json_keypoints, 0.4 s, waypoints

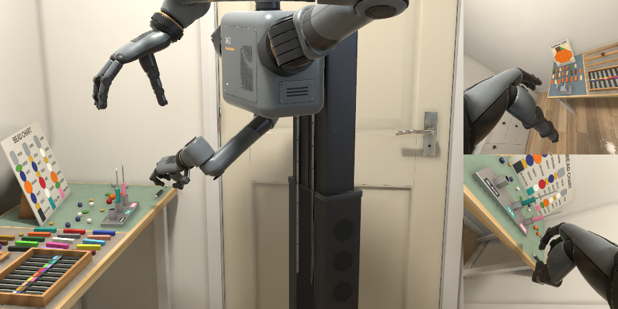R 199 -427 84, -21 -54 -82, 74 -64 23, 13, tips 17 26 107, 26 67 109, 6 44 75, -13 40 67. L 464 275 471, 6 -1 -100, -100 0 -6, 96, tips 17 13 122, 29 -106 123, 6 -107 125, -18 -107 121. Base. Camera 722 1417 639, -36 -90 -23, -93 38 -2
{"right": {"points": [224.9, -362.9, 181.9, 187.4, -416.9, 80.2, 211.4, -437.7, 87.6], "thumb": [17.3, 26.2, 107.4], "index": [25.8, 66.6, 108.8], "middle": [5.6, 44.0, 74.7], "ring": [-13.1, 40.5, 66.7]}, "left": {"points": [456.4, 276.4, 590.7, 405.7, 274.8, 467.5, 521.5, 274.6, 474.5], "thumb": [16.9, 12.6, 122.0], "index": [29.1, -106.0, 123.5], "middle": [5.6, -106.9, 124.6], "ring": [-18.0, -107.0, 121.0]}, "base": [0.0, 0.0, 0.000]}

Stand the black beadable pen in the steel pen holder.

{"right": {"points": [173.6, -442.4, 199.2, 150.4, -467.3, 83.0, 173.6, -490.4, 88.0], "thumb": [17.0, 26.3, 107.3], "index": [25.7, 66.0, 109.6], "middle": [5.6, 44.0, 74.8], "ring": [-13.2, 40.7, 66.0]}, "left": {"points": [457.1, 274.4, 590.5, 406.4, 273.6, 467.2, 522.2, 273.4, 474.2]}, "base": [0.0, 0.0, -0.001]}
